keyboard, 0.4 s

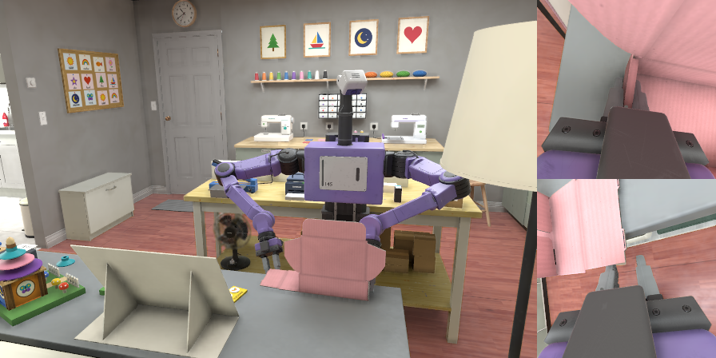R 1 703 1332, 16 75 -65, -91 37 21, 30. L 306 658 1131, -18 77 -62, -96 0 28, 13. Base. Camera 1465, -1 25 97, 100 2 0

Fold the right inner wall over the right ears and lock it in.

R> d49 r74 s19 k1 q11 l9 L> x13
